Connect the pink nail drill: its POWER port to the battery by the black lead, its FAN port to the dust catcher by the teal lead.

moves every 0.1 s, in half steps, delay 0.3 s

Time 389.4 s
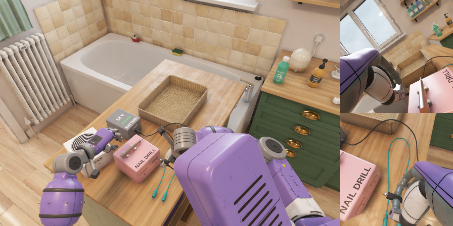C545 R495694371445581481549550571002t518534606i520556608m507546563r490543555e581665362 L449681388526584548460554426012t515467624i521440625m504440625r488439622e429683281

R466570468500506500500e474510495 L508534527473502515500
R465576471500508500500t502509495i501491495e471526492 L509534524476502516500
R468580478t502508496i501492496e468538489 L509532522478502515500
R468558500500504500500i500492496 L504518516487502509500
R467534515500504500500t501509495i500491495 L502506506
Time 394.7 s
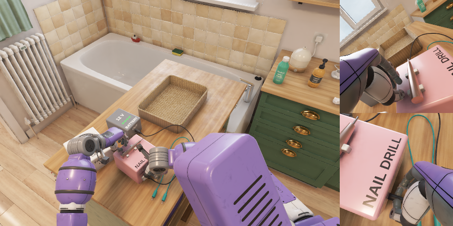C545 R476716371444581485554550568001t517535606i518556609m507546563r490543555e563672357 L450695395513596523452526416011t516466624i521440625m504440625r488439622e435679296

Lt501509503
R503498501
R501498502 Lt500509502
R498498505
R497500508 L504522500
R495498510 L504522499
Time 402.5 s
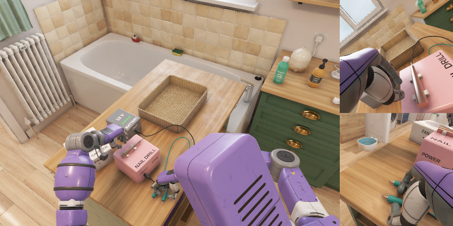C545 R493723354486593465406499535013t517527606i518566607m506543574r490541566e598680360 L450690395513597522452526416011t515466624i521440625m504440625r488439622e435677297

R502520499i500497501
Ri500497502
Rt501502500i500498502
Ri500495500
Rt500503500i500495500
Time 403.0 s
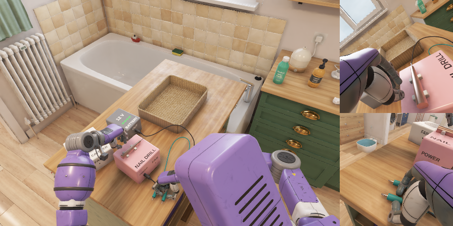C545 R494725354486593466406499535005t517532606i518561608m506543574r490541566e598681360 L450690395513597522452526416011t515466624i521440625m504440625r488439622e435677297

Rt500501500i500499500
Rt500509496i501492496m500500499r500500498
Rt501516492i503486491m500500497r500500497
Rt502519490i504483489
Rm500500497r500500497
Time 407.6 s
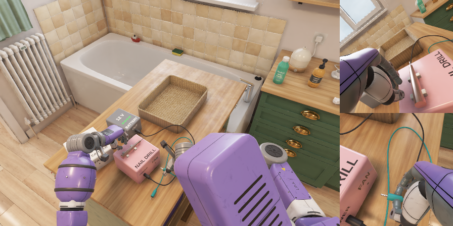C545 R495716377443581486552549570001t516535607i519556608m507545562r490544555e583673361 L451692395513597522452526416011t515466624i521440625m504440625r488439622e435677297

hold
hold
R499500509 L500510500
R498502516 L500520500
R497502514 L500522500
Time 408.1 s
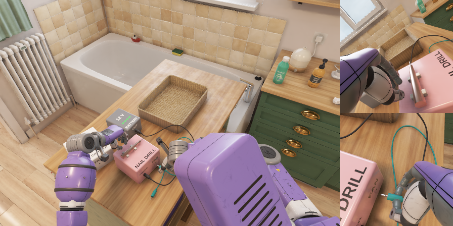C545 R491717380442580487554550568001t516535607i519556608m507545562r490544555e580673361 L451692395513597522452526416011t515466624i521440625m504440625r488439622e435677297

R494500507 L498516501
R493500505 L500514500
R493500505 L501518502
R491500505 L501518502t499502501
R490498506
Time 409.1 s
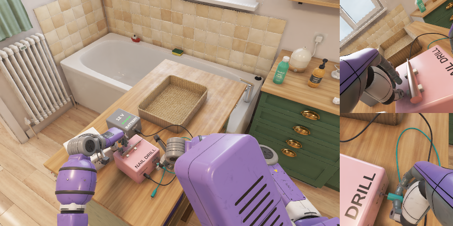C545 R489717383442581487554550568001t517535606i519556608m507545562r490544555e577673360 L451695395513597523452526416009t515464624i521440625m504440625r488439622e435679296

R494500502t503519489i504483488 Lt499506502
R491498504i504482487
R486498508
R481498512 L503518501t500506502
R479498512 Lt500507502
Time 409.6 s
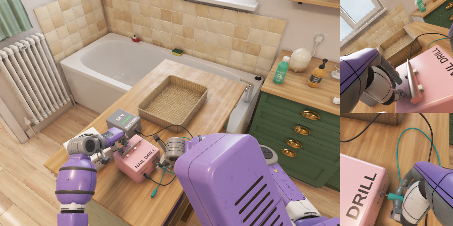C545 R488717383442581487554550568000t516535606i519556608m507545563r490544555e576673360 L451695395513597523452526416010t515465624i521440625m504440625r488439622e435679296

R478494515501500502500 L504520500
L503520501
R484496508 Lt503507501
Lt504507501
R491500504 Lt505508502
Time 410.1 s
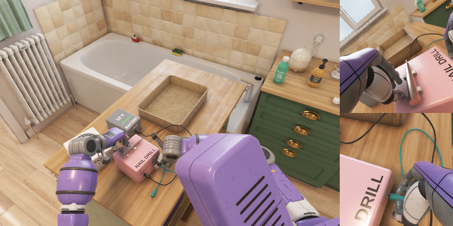C545 R486716385442581487555550567000t513536605i518557608m507545563r490544555e573672359 L452695394513596523452526416010t512466624i521440625m504440625r488439622e435679296

R500500496 L499518503t505508502
R506502489 L497518503t505508502
R506502489 L497518503t505508502
Lt504509502
L503518501t502509502
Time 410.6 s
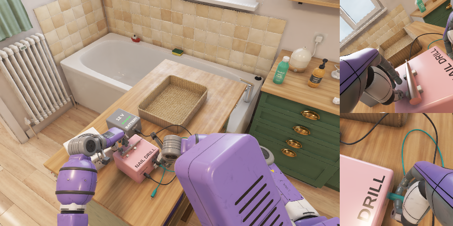C545 R486716385441580488554550568000t516536606i519557608m507545563r490544555e574673360 L451695395513596523452526416010t515465624i521440625m504440625r488439622e435679296

hold
Lt501509502
R498500501 Lt501509502
R491500505 Lt501510502
R491498505
Rt502514492i503485491
R496500501t501505498i501494498
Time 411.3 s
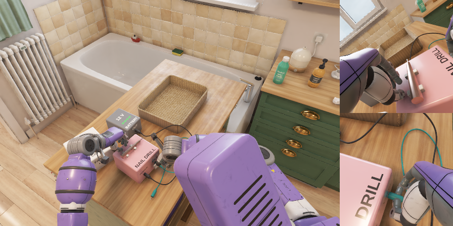C545 R486716385442580487554550568000t516536606i519557608m507545563r490544555e573673359 L451695395513597523452526416011t516466624i521440625m504440625r488439622e435679296

R499502498t501499500i501500500 L500516500
R501502497t501498500i500501500 L498494501
Rt501498500i500501499 L496472501
R499502498t501497501i500502499 L498468501t501508502
Rt500494500i499506499m500499502r500499502 Lt498496500
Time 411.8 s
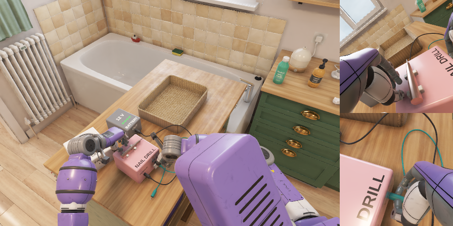C545 R486716385442580487554550568002t515535606i519559609m507545563r490544555e574673360 L451695395513597523452526416011t515466624i521440625m504440625r488439622e435679297

Rt501492501i499509499m500499505r500498505 Lt498492499
Rt501496500i499507499m500500506r500497506 L498500501t498492498
R503498501i499502500m500500506r500498507e505490502 L498496501
R514482503i500499500m500500506r500499505 L500476500e496482501
R526460505m500499505r500500504 L500458500
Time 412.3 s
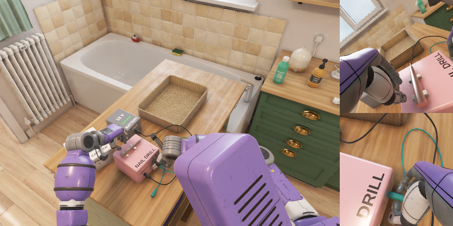C545 R486717385442580487554550568013t516527606i518567608m507544566r490542559e573673360 L450690395513597522452526416015t515470626i521440625m504440625r488439622e435677298

R532438505501494497500 L499466498
R532426505503488492500
R527428504508480488500 L500500500
R520436503511474485500
R520442503512470482500
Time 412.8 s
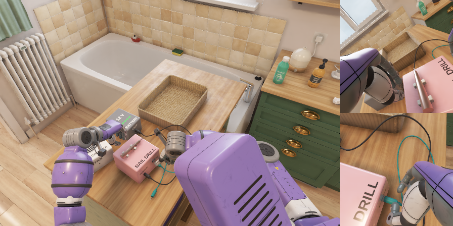C545 R491707385443581486553549570013t517527606i517567607m507543574r490541566e578666361 L450684395513597522452526416012t515467624i521440625m504440625r488439622e435673298

R523444504514468482500e509452501
R530448506515468483500
R540454508516468485500
R547466512517468487500
R553476514518470486500
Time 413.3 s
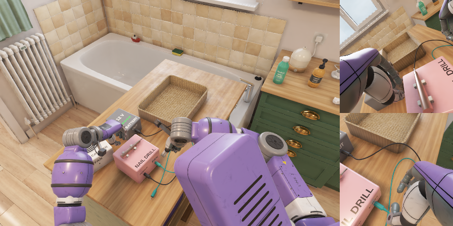C545 R498692387459590484539533586013t517527606i518567607m507543574r490541566e582655362 L450684395513597522452526416012t515467624i521440625m504440625r488439622e435673298

R555488515519470488500
R558494516519470488500
R558498516520470490500e573496494
R558498516521468492500
R560500518521468492500
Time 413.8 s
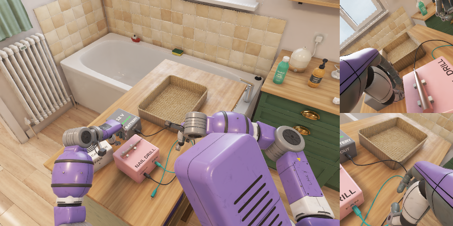C545 R511685390473596490516515598013t517527606i518567607m507543574r490541566e596652362 L450684395513597522452526416012t515467624i521440625m504440625r488439622e435673298

R560502518519468495500
R560500518522470496500
R558498516522470496500
R558500516520470497500
R560500518521468498500e584514461
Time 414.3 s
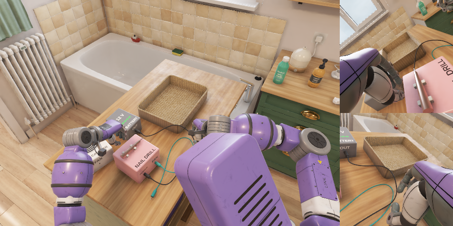C545 R527685395481598502488495599013t517527606i518567607m507543574r490541566e616654359 L450685395513597522452526416012t515467624i521440625m504440625r488439622e435673298

R560500518522468500500e582512456
R560500516522468502500e578512451
R558498516521470505500
R560502516521470505500 L500502500
R560500516521468505500
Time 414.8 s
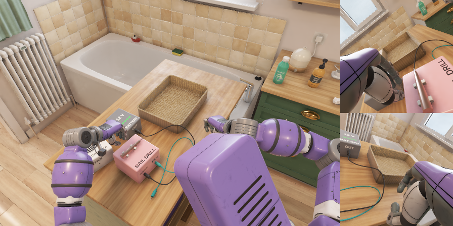C545 R542684401480597516461477589013t517527606i518567607m507543574r490541566e636657349 L450684395513597522452526416012t515467624i521440625m504440625r488439622e435673298

R560502516520468507500
R558502516518468508500
R560502518521468509500
R558500516519470510500
R554500518517472511500
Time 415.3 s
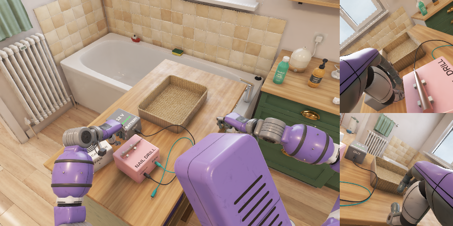C545 R557684405469591527441459569013t517527606i518567607m507543574r490541566e651660336 L450684395513597522452526416012t515467624i521440625m504440625r488439622e435673298

R537498512514480508500
R517498506
hold
hold
hold
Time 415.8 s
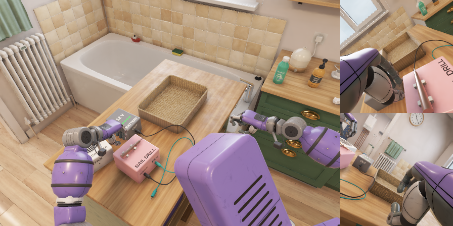C545 R569684409455584531431446548013t517527606i518567607m507543574r490541566e656662329 L450684395513597522452526416012t515467624i521440625m504440625r488439622e435673298

hold
B501499502
B503496509
B508492521
R501502502 B513487534
B519483546
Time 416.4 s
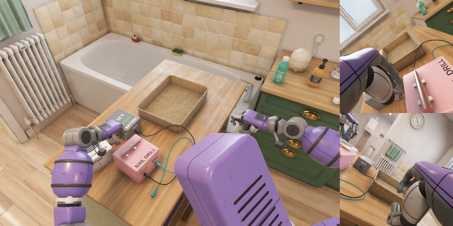C545 R567684410455584531430446547013t517527606i518567607m507543574r490541566e656662330 L449684395513597522453526416012t515467624i521440625m504440625r488439622e435673298

B522479556
B526476566
B529474572
B532472578
B533471581
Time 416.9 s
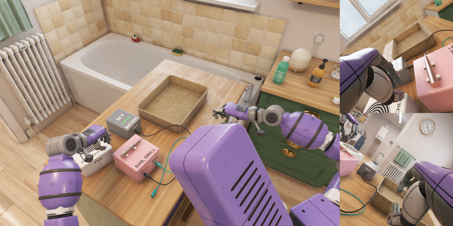C545 R545684422451584523423446535013t517527606i518567607m507543574r490541566e646662359 L432684387509597524468526409012t515467624i521440625m504440625r488439622e434673289

B533470582
B532471579
B530473576
B528475570
B525477563
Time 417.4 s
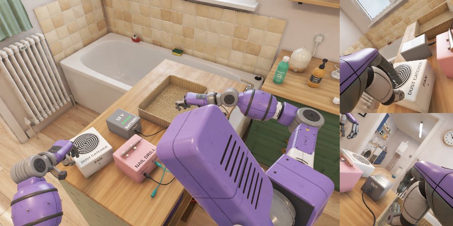C545 R505684435446584508417446511013t517527606i518567607m507543574r490541566e619662402 L406684369502597526495526404012t515467624i521440625m504440625r488439622e435673275

B521480553
B517484543
B512489531
B507494518
hold
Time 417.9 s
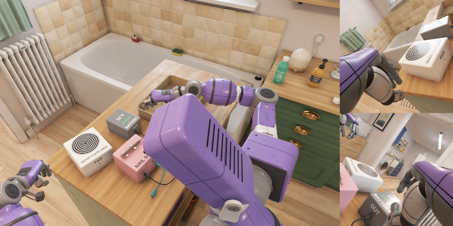C545 R472684436446584496416446493013t517527606i518567607m507543574r490541566e591662428 L390684350496597526516526405012t515467624i521440625m504440625r488439622e439673265

hold
hold
hold
hold
hold
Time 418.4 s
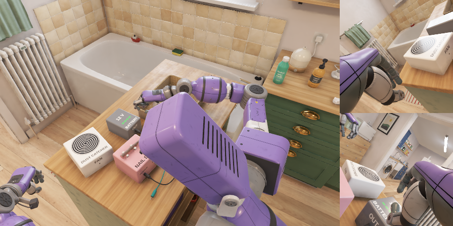C545 R468684435446584494417446491013t517527606i518567607m507543574r490541566e587662431 L388684347495597525519526405012t515467624i521440625m504440625r488439622e440673264

hold
L498502505496500506500
L496504512492500514500
L495506521489502521500
L493506526486502529500e495482510
L492504535481504539500e496478512
L492498540478506549500e496476517
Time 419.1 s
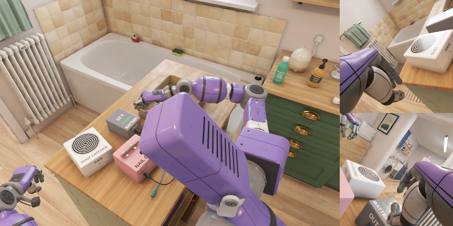C545 R468684435446584494417446491013t517527606i518567607m507543574r490541566e587662432 L387685348489597522517523404012t515467624i521440625m504440625r488439622e439673265

L494494545477510556500e495474521
L494484552476514565500e496470523
L496476557479518573500e496468523
L502462566483522577500e498464518
L507450568490524581500e499460513
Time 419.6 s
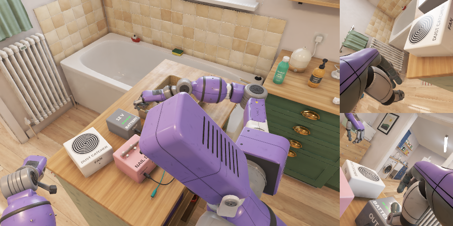C545 R468684435446584494417446491013t517527606i518567607m507543574r490541566e587662432 L383685357452588506505509401012t515467624i521440625m504440625r488439622e438666270

L513436566505526575500e500454500
L520432557521532560500e501452487
L527434541531538542500e504454466
L532448522534542521500e505460462
Re500500500 L538466505529546504500e508468454
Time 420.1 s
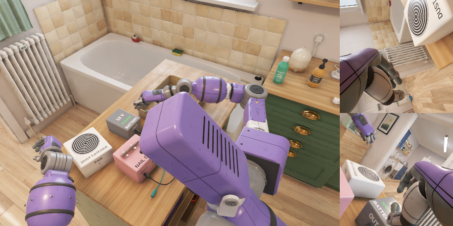C545 R468684435446584494416446491013t517527606i518567607m507543574r490541566e586662432 L383670374409539514483497401012t515467624i521440625m504440625r488439622e438655272

L543482490522548490500e510472449
L548498475514550480500
L552514463504548473500e511478455
L555528449494546468500e514478452
L557544437482544464500e514484454
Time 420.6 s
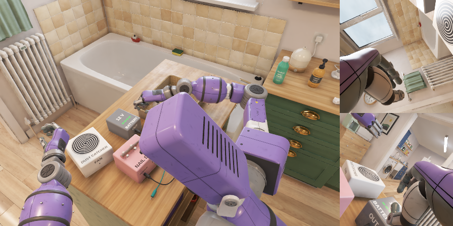C545 R468684435446584494417446491013t517527606i518567607m507543574r490541566e586663432 L393660379420522555447517417012t515467624i521440625m504440625r488439622e440647260

L556550427477540462500e514488458
L551554420470534462500e513490463
L547554416467528464500e514490465
L544552414465522464500e515490466
L539548417464518467500e511494474
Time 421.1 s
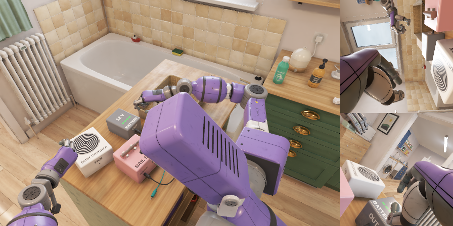C545 R468684435446584494417446491013t517527606i518567607m507543574r490541566e587662432 L410671365456548576426529439012t515467624i521440625m504440625r488439622e444643249

L533540423468514472500e510498477
L527534430469512475500e509500479
L523526442475508480500
L515516460482506486500
L509510473488504490500
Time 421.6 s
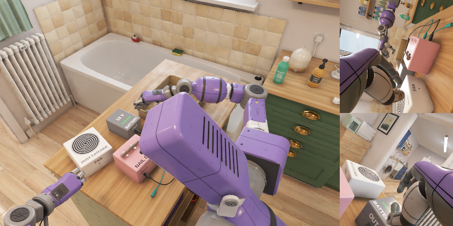C545 R468684435446584494417446491013t517527606i518567607m507543574r490541566e586662432 L422685343486577562424532443012t515467624i521440625m504440625r488439622e447642241

L503504486
L500500496497500499500
L500500500
hold
hold
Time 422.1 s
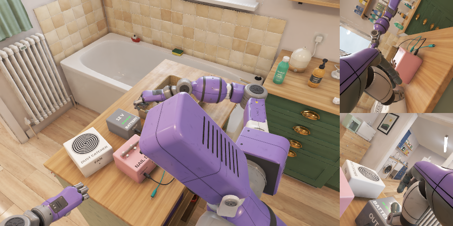C545 R468684435446584494417446491013t517527606i518567607m507543574r490541566e587662432 L425689335496585553425533443012t515467624i521440625m504440625r488439622e448642240

Lt500501500i499497501
Lt500511502i499486503m500507494r500505497
Lt500526503i497471503m501518475r502518483
Lt500538500i495462499m502515460r502521465
Lt500534496i495470495m502507460r501515455
Lr500503464
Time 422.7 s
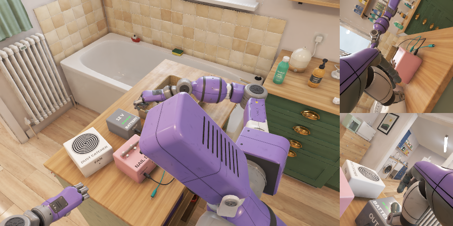C545 R468684435446584494417446491013t517527606i518567607m507543574r490541566e587662432 L425689335496585553425532442026t515478627i520425629m505449616r489447616e448642240

Lm500500490r501500483
Lm500500496r501500494
Lr501499497
Lr500499498
hold
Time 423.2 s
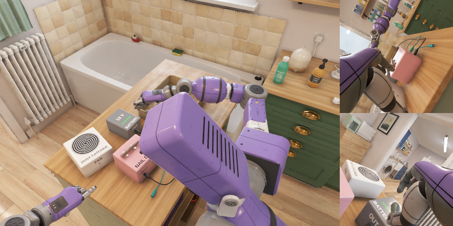C545 R468684435446584494417446491013t517527606i518567607m507543574r490541566e587662432 L425689335496585553425532442069t515511623i515398625m506457575r490461568e448642240

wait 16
L525504510493512498500t501496501i500501500e492504514
L550508517486524497500t501487502i500507501e487506527
L562510523481532496500t501484500i500511500e482504541
L563510525480532499500t500485494e483492550
L565510524480534499500t500492495i500504498e486480557
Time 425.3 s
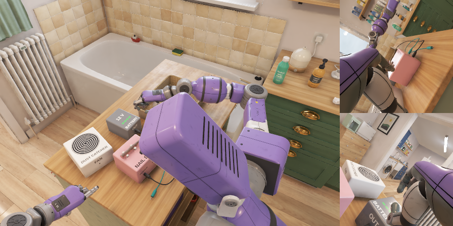C545 R468684435446584494417446491013t517527606i518567607m507543574r490541566e587662432 L430690337501587549421531447063t515507624i515403626m506456574r490460566e447643242

L567510524481534501500t500496495i500504494
L565510524482534503500t500490497i500511500m500500499r500500499
L565510524482532503500t500500498i500500498m499500500
L565512524480532503500t499497499i500503500m499500500
L564512522481532505500t500490498i501512497m500500498r500499498
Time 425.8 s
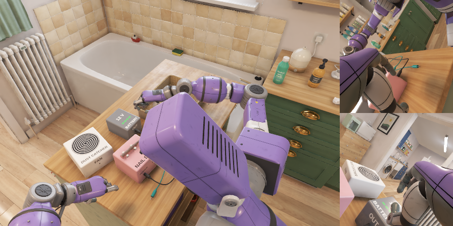C545 R468684435446584494416446491013t517527606i518567607m507543574r490541566e586662432 L447692342513594531408523468039t516490618i515415623m506456574r490460566e443639256

L567510524481534507500t500502500i500500496m501500500r500500501
L566510522483534506500t500496500i500503500m501500499r500500499
L564510522484532508500t501492499i501507500m500500497r500500497
L564512522484532508500t499506500i500495497m500500501r500500501
L564512522485532510500i499492496
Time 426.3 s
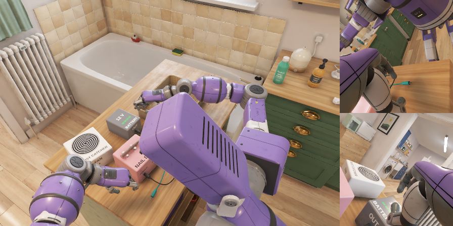C545 R468684435446584494417446491013t517527606i518567607m507543574r490541566e586662432 L464695348514598510401515493033t515486617i515420621m506456573r490460565e442634275

L562516523485532510500t498511500e527482586
L560522522485532512500e531486587
L558530518486532514500e528506584
L549544516488532513500e522526575
L535554512490530512500e523532571
